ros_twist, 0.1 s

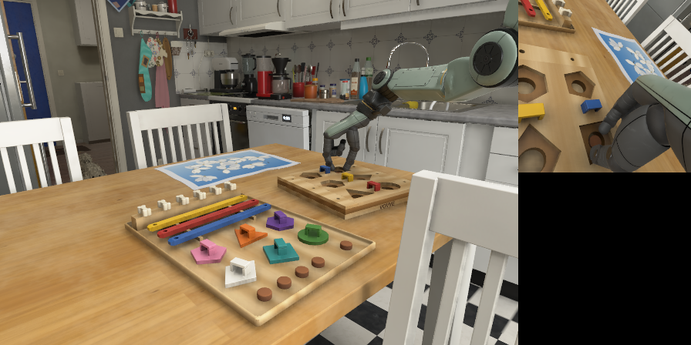R 511 -380 46, 0 0 -100, 99 11 0, 9, tips 19 36 149, 21 76 150, 8 53 85, -13 49 76. Camera 376 633 321, 34 -90 -28, -94 -35 -2

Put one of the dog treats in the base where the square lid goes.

twist: {linear: {x: 0.000, y: 0.000, z: 0.000}, angular: {x: 0.00, y: 0.00, z: 0.00}}
gripper: {position: 0.011}
thumb: {thumb_x: 0.000, thumb_y: 0.000, thumb_z: 0.000}
index: {index_x: 0.000, index_y: 0.000, index_z: 0.000}
middle: {middle_x: 0.000, middle_y: 0.000, middle_z: 0.000}
ring: {ring_x: 0.000, ring_y: 0.000, ring_z: 0.000}
